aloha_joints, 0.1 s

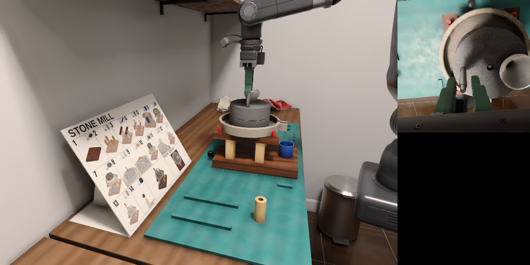R joints -16 24 78 0 79 2, 531 68 1097, 0 -1 -100, 25 -97 1, 22. Torso joints 446. Camera 206 862 1258, 52 -78 -35, -84 -55 -2
[-0.283, 0.412, 1.355, -0.006, 1.372, 0.035, 0.20, 0.446]

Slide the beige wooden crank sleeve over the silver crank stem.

[-0.291, 0.390, 1.304, -0.007, 1.446, 0.043, 0.20, 0.446]
